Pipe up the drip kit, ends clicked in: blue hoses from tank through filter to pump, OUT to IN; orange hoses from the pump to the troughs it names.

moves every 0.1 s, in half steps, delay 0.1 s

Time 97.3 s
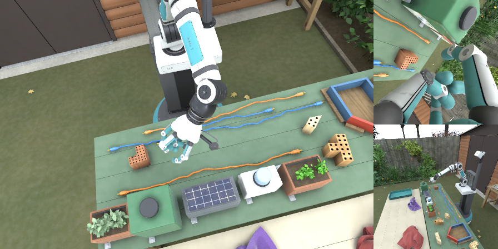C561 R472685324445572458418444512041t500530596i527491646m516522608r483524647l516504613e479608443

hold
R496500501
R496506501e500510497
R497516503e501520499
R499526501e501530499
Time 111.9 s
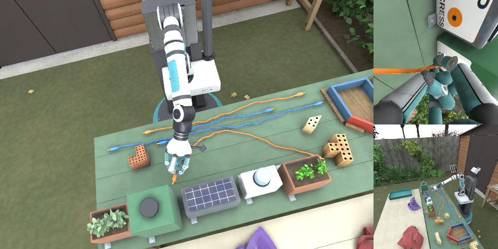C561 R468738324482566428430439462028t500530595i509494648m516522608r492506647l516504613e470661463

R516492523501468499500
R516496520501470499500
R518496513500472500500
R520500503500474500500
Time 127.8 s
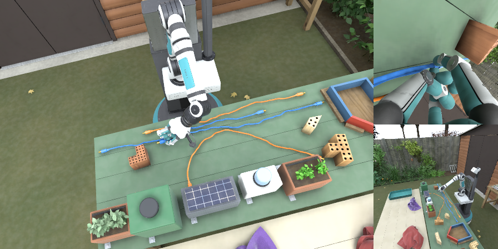C561 R455747366435573477425444536028t500530596i509494647m516522608r492506647l516504613e471660470

R514458489500468500500
R510474493500480500500
R503490497500492500500
hold
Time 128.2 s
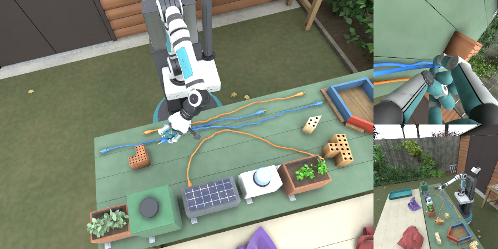C561 R458741364439572467420444523028t500530595i509494647m516522608r492505647l516504613e469659476

hold
R509486492499486499500
R523476481500470497500
R530476477500464497500
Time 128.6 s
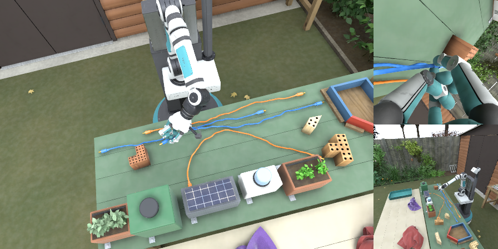C561 R459739362442573462419444517028t500530596i509494647m516522608r492505647l516504613e469659477

R533482474500464500500
R535488473500464500500
R535494473501464499500
R535496473500464497500
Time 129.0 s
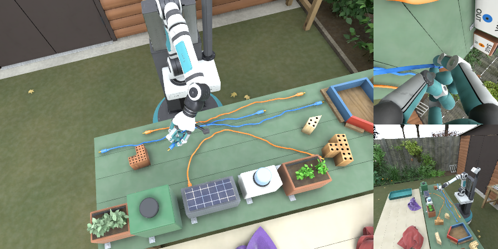C561 R469736355457573448417445491028t500530595i509494647m516522608r492505647l516504613e468659481

R533496471499464499500
R533496471499464499500
R536496471501464499500
R536496471501464499500
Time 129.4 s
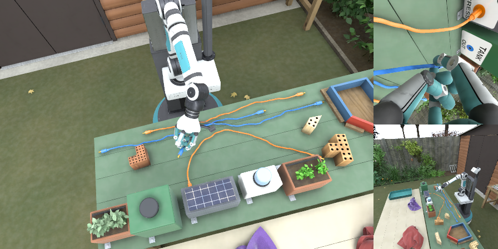C561 R476736349471574439421445471028t500530596i509494647m516522608r492505647l516504613e468659481

R535498470501464499500
R532498470501466499500
R532498470499464499500
R532498467499464499500
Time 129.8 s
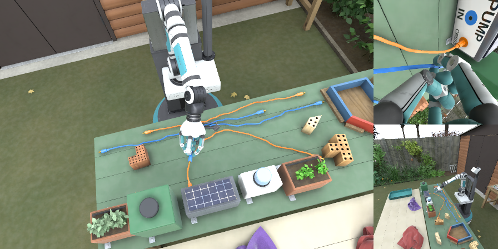C561 R486735341491574434433446448028t500530595i509494647m516522608r492505647l516504613e469659477

R528500466500464500500
R525502463500464500500
R522502460500466500500
R517504457500472500500
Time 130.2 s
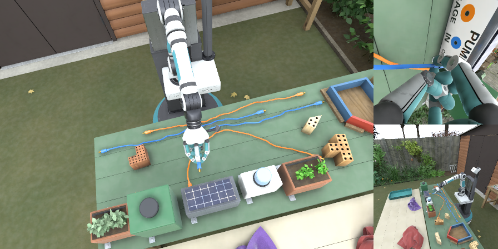C561 R492736332508575434449446433028t500530596i509494647m516522608r492505647l516504613e470660470

R513504458499480499500
R505502476499490499500
hold
hold
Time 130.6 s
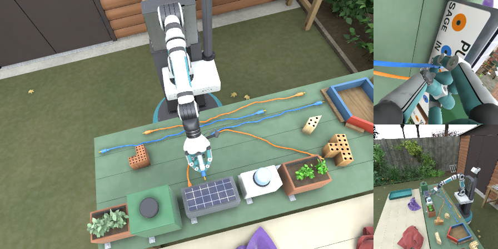C561 R494737326515574435455446428028t500530596i509494647m516522608r492505647l516504613e471660464

R499498501
hold
R499508499503498500500
R502524493508498503500
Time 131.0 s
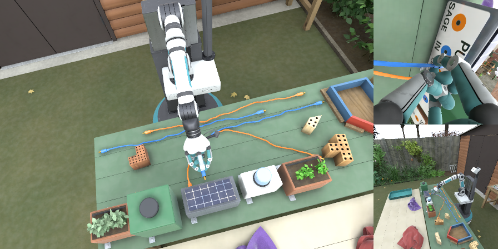C561 R494738326515575435456447428028t500530595i509494647m516522608r492505647l516504613e471661463

R503530489508498503500
R502526490
R500518492
R500510494
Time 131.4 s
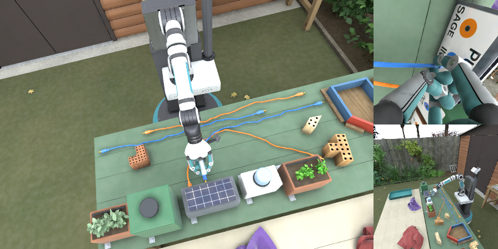C561 R495744324515578439457449425028t500530596i509494647m516522608r492505647l516504613e472662457

R500504494
R500498492
R502496490
R502498490
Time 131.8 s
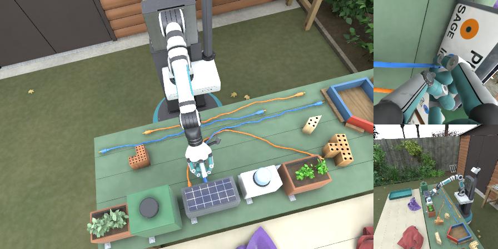C561 R496744321515577438457449426028t500530595i509494647m516522608r492505647l516504613e472662455

R500498492496500498500
R500494489486500497500
R499492490485500495500
R499494493
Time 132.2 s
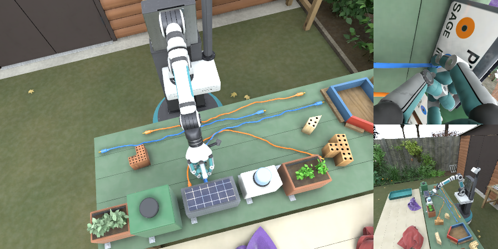C561 R496744320516573434456445429029t500530596i506490647m516522608r490501646l516504613e472662456

hold
hold
R502500487486500497500
R503498480473500495500
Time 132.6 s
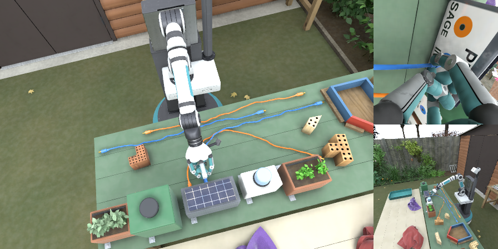C561 R496744319517570431456443431029t500530595i506490646m516522608r489501646l516504613e472662456

R503496480476500495500
R504494477485502495500
R502494476
R504494475494500500500
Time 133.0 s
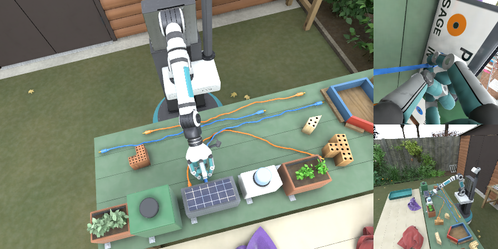C561 R497743317518562424454437438032t500530596i502485644m516522608r486496644l516504613e472662456

hold
hold
hold
R502494484
hold
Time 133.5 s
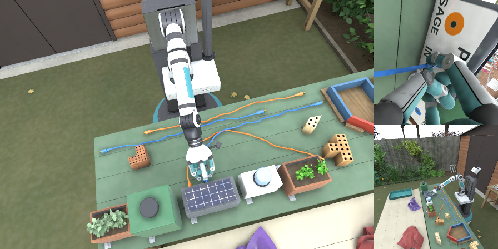C561 R497743316518562423454436438032t500530595i502485644m516522608r486496644l516504613e472662455

hold
R499500493500502500500
R499504501
R497506508501500501500
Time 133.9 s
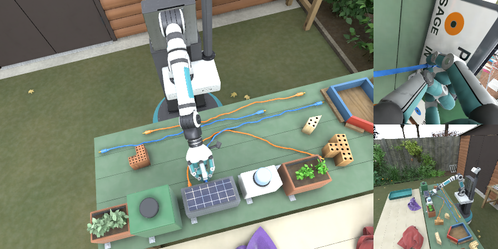C561 R497743316518562424454437437031t500530596i503485645m516522608r487497644l516504613e472662456

R495506513503500500500
R495504513503500500500
R494502511504500502500i489508493r512492492
R495500510r510490491
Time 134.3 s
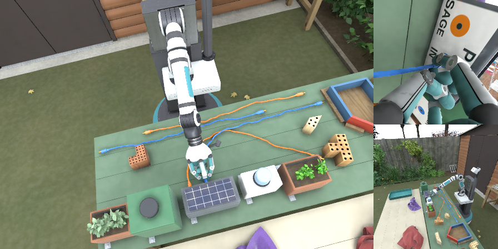C561 R496745319518564425454438436028t500530596i509494648m516522608r492505647l516504613e471662457

Ri486505491r509488491
Rr508488491
hold
Ri505499500r498504500
Ri509497501r495508501
